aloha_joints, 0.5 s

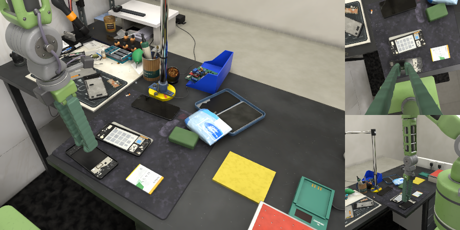R joints 2 50 133 2 -11 1, 477 -13 827, 14 -1 -99, -8 -100 0, 15. Torso joints 109. Camera 169 -486 1387, 63 39 -67, 54 -84 2
[0.028, 0.881, 2.318, 0.034, -0.194, 0.016, 0.11, 0.109]

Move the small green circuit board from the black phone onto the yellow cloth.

[0.056, 0.867, 2.311, 0.014, -0.171, 0.009, 0.10, 0.109]
